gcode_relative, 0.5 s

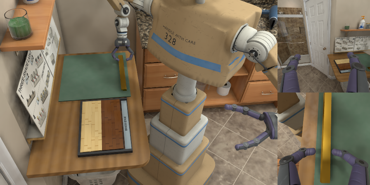R -1 -458 48, 30 30 -91, 74 -67 3, 39, tips 0 -28 129, 0 28 130. L 370 376 467, 65 -76 -7, -76 -65 2, 126, tips 0 75 146, 0 -74 147. Base. Camera 952 498 1119, -54 -46 -71, -66 75 1

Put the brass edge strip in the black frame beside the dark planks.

T1 G91 G1 X37.5 Y32.0 Z-17.2 A0.0 B0.0 C0.0 S39.6
